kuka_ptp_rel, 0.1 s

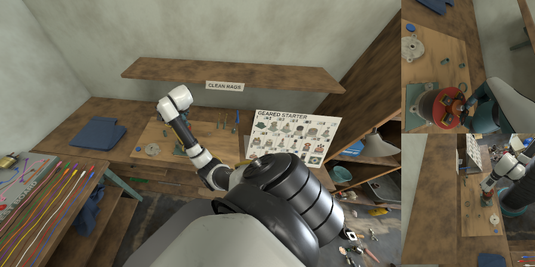R joints 25 9 111 -7 -109 -6, 462 -332 233, -21 -26 -94, 98 -12 -19, 2, tips 15 34 124, 16 56 126, 7 45 65, -10 42 58, -21 42 52. Torso joints 426. Base. Head -43 49. Camera 50 -57 725, 48 -44 -76, -68 -74 0

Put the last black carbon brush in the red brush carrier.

PTP_REL {A1 -1.95, A2 0.09, A3 2.11, A4 -0.28, A5 2.56, A6 0.84}
GRIP(0.6)
